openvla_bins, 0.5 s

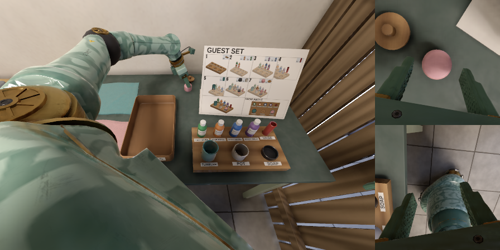R 447 170 297, -1 59 81, 34 76 -55, 59. L -4 -244 749, 33 47 82, 27 79 -56, 62. Base. Head 42 55. Camera 1350, 0 -58 -82

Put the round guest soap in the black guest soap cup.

128 128 128 128 128 128 138 134 138 145 128 128 128 138 128 128 128 128 128
